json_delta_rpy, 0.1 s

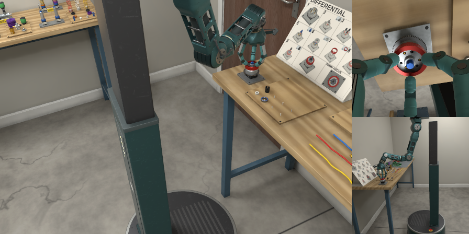R 452 224 76, -1 -1 -100, -61 -79 1, 38, tips 0 -27 152, 24 14 153, -23 13 152. Base. Camera -255 -895 830, 23 75 -63, 94 -35 -6

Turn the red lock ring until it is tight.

{"arm": {"position": {"x": -0.6, "y": -0.1, "z": 0.3}, "rotation": {"roll": 0.2, "pitch": -0.1, "yaw": 12.7}}}
